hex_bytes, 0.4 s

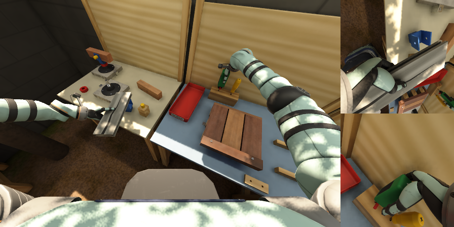R 347 459 606, -1 100 -1, 32 1 95, 71, tips 12 -3 105, 18 81 106, 3 81 106. L -284 468 346, 93 2 37, 0 -100 4, 15, tips 14 -25 104, 19 -53 105, 4 -53 106. Base. Head 0 52. Camera 1457, 0 81 58, 100 0 0

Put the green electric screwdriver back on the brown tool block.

80C7FB6718008008001BC800800800800800800800800800800800800800800800FFF800800800800800800800800800800800800800800
